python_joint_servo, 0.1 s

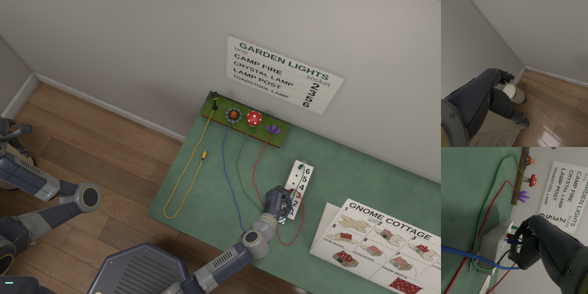R joints 8 14 24 79 41 -31 -118, 599 -421 54, 60 -64 -48, 76 64 9, 1, tips 17 34 107, 19 56 108, 7 45 63, -10 43 56, -22 42 51. L joints -7 47 43 126 -44 -111 -14, 367 418 265, 6 1 -100, -54 -84 -4, 96, tips 15 12 123, 21 -106 124, 4 -106 125, -13 -107 122, -28 -104 102. Torso joints 624. Base. Camera 276 -305 1287, 30 14 -94, 42 -91 0
right.servo_j([0.145, 0.247, 0.411, 1.372, 0.724, -0.544, -2.067])
right.gripper.move(0.001)
right.move_thumb(0.017, 0.034, 0.107)
right.move_index(0.019, 0.056, 0.108)
right.move_middle(0.007, 0.045, 0.063)
right.move_ring(-0.010, 0.043, 0.056)
right.move_little(-0.022, 0.042, 0.051)
left.servo_j([-0.126, 0.827, 0.742, 2.206, -0.775, -1.931, -0.245])
left.gripper.move(0.096)
left.move_thumb(0.015, 0.012, 0.123)
left.move_index(0.021, -0.106, 0.124)
left.move_middle(0.004, -0.106, 0.125)
left.move_ring(-0.013, -0.107, 0.122)
left.move_little(-0.028, -0.104, 0.102)
torso.move(0.624)
base.move(0.000, 0.000, 0.000)

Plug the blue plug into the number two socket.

right.servo_j([0.149, 0.249, 0.410, 1.357, 0.737, -0.539, -2.084])
right.move_thumb(0.020, 0.054, 0.094)
right.move_index(0.023, 0.036, 0.095)
right.move_ring(-0.010, 0.043, 0.057)
left.servo_j([-0.127, 0.827, 0.741, 2.205, -0.777, -1.931, -0.244])
